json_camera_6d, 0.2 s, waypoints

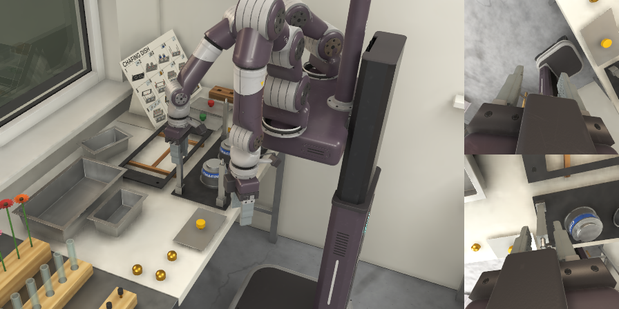R -168 5 1654, -3 83 56, 38 -51 77, 40. L 23 144 1306, -4 83 55, -31 -54 78, 60. Base. Camera 1861, 4 -83 -55
{"right": {"position": [-0.168, 0.005, 1.654], "rotation": [-0.923, -0.239, 0.302, 0.384, -0.507, 0.772], "gripper": 0.040}, "left": {"position": [0.023, 0.144, 1.306], "rotation": [-0.950, 0.137, -0.282, -0.310, -0.537, 0.784], "gripper": 0.060}, "base": [0.000, 0.000, 0.000]}

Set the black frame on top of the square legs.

{"right": {"position": [-0.166, -0.018, 1.638], "rotation": [-0.923, -0.239, 0.303, 0.384, -0.507, 0.772], "gripper": 0.040}, "left": {"position": [-0.002, 0.140, 1.324], "rotation": [-0.960, 0.119, -0.254, -0.277, -0.542, 0.793], "gripper": 0.060}, "base": [0.000, 0.000, 0.000]}
